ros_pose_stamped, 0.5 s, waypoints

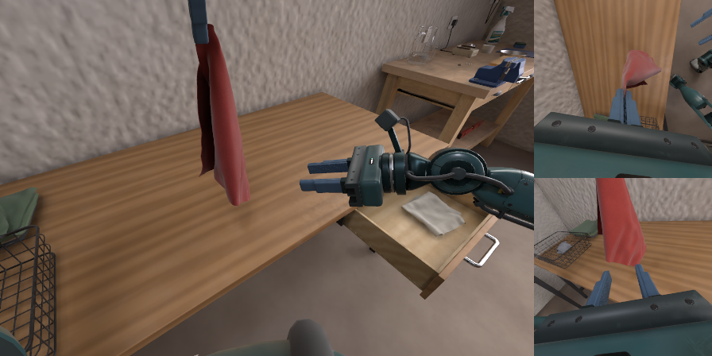R 455 -19 1029, 24 90 -37, 97 -26 1, 43. L 499 171 1249, 25 15 -95, -86 -42 -30, 2. Base. Head 9 40. Camera 113 13 1307, 76 11 -65, 15 -99 0
right_pose: {position: {x: 0.4552, y: -0.0191, z: 1.0294}, orientation: {x: -0.653, y: -0.506, z: -0.448, w: 0.341}}
right_gripper: {position: 0.0427}
left_pose: {position: {x: 0.4990, y: 0.1714, z: 1.2492}, orientation: {x: -0.841, y: 0.520, z: -0.069, w: 0.134}}
left_gripper: {position: 0.0019}
base: {forward: 0.0000, left: 0.0000, turn_left: 0.000}
head: {pan: 0.149, tilt: 0.701}

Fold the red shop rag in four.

right_pose: {position: {x: 0.4551, y: -0.0191, z: 1.0295}, orientation: {x: -0.653, y: -0.506, z: -0.448, w: 0.341}}
left_pose: {position: {x: 0.4983, y: 0.1713, z: 1.2490}, orientation: {x: -0.747, y: 0.637, z: -0.011, w: 0.187}}
left_gripper: {position: 0.0003}
base: {forward: 0.0000, left: 0.0001, turn_left: 0.000}
head: {pan: 0.148, tilt: 0.701}
